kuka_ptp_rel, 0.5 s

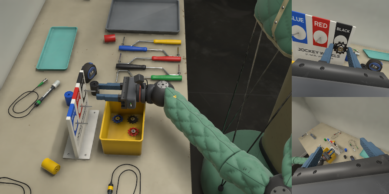R joints 41 71 -17 140 -109 57 30, 622 -269 1368, 74 53 -40, 57 -82 -3, 110. L joints 38 39 -74 113 -45 -54 -88, 758 40 944, 97 -26 -1, -26 -97 -1, 40. Torso joints 789. Camera 782 883 1762, -15 -69 -71, -98 21 0

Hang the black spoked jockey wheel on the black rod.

L: PTP_REL {A1 1.20, A2 -1.45, A3 0.49, A4 -2.75, A5 0.85, A6 1.45, A7 0.11}
L: GRIP(30.2)
